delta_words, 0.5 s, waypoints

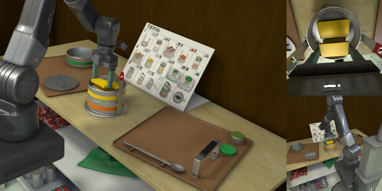R -102 667 1399, -4 99 -12, 69 -6 -72, 86. Base. Camera 1552, 5 46 89, 100 -10 0

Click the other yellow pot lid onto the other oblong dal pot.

R down 14 near 7 tipaway 0 close 13 B500500500
